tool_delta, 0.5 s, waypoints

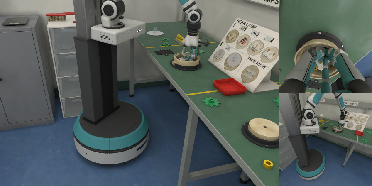R 307 537 1314, 0 100 0, -99 0 14, 9, tips 0 -12 146, 12 -4 147, 7 10 147, -8 11 147, -12 -3 147. Base. Camera 1387, 1 51 86, 100 -2 0

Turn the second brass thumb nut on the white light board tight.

R500500496500500464491t500506497i492503495m494492495r505492495l509502495 B500500500
